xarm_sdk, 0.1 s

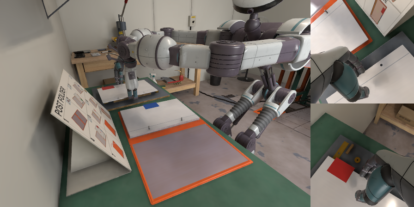R 825 -428 73, 18 57 -80, 12 -82 -56, 44, tips 21 29 153, 30 92 155, 6 94 155. L 822 -224 71, -9 -66 -75, -3 -75 66, 42, tips 21 -29 153, 30 -92 155, 6 -91 155. Base. Camera 1053 632 434, -37 -81 -46, -90 44 -5
right.set_servo_cartesian([825.2, -427.9, 73.3, -145.1, -12.5, -0.4])
right.set_gripper_position(312)
right.move_thumb(21.2, 28.7, 153.1)
right.move_index(29.9, 91.7, 154.7)
right.move_middle(6.0, 93.9, 154.8)
left.set_servo_cartesian([822.1, -224.4, 70.7, 138.6, 2.7, -4.8])
left.set_gripper_position(303)
left.move_thumb(21.4, -28.9, 153.0)
left.move_index(30.2, -92.4, 154.8)
left.move_middle(5.5, -91.2, 155.1)
base.move(0.0, 0.0, 0.0)

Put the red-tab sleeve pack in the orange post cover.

right.set_servo_cartesian([825.3, -419.1, 82.5, -144.2, -12.4, -0.3])
right.set_gripper_position(230)
right.move_thumb(21.6, 27.5, 153.2)
right.move_index(29.8, 88.2, 154.2)
right.move_middle(6.0, 86.9, 153.8)
left.set_servo_cartesian([820.4, -233.1, 79.9, 137.8, 2.4, -4.9])
left.set_gripper_position(225)
left.move_thumb(21.7, -27.8, 153.8)
left.move_index(30.7, -88.1, 154.5)
left.move_middle(5.6, -88.1, 154.7)
